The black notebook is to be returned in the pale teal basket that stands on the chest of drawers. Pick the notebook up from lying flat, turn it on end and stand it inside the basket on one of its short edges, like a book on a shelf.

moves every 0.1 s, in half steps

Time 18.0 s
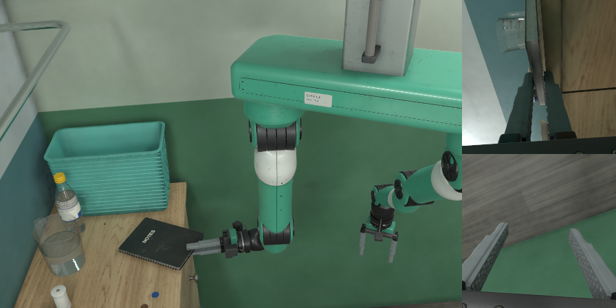C534 R600798531500600500409500541080e604694487 L454760510401501485501600500013e517715481

L507436493502484504500
L507408493503480506500
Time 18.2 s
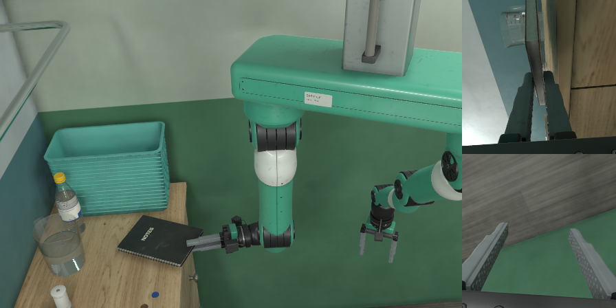C534 R600798531500600500409500541080e604694487 L455754509402501480501600500013e517715478

L505382494500474506500
L497366497500472506500
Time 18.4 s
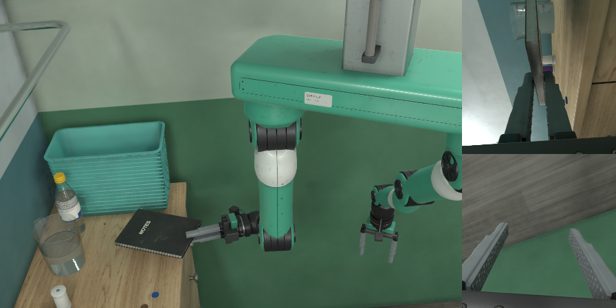C534 R600798531500600500409500541080e604694487 L455745509404500473500600501013e517715475

L487358502500472503500
L478360509500476500500
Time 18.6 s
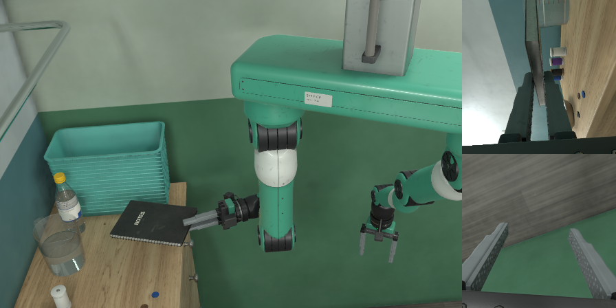C534 R600798531500600500409500541080e604694487 L454733509406501465500600501013e517715475

L467362516499478499500
L457366523498482496500
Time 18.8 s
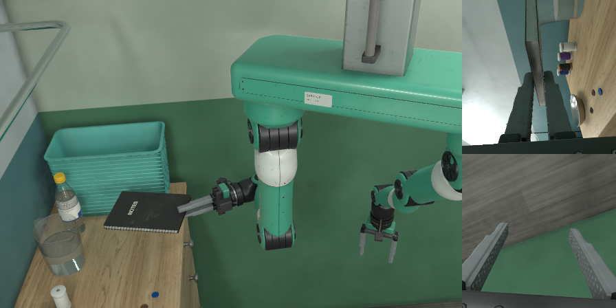C534 R600798531500600500409500541080e604694487 L451722511409502459502600501013e517715477

L448370531498486493500
L439376537497490489500
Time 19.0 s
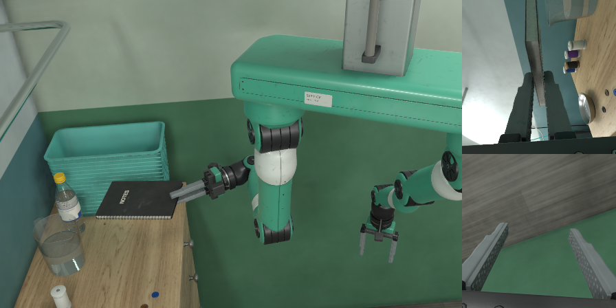C534 R600798531500600500409500541080e604694487 L447711513411505455505600501013e516715482

L434382542495496487500
L427388547495500485500
